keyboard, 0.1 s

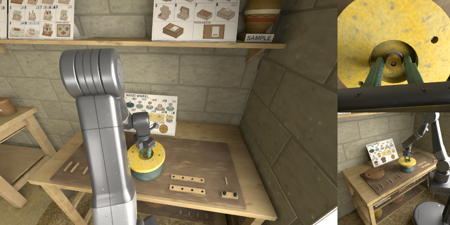R -125 601 521, 0 100 0, 79 0 -61, 36. Base. Camera 730, 0 54 84, 100 0 0

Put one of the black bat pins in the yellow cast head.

> d1 r10 s1 z6
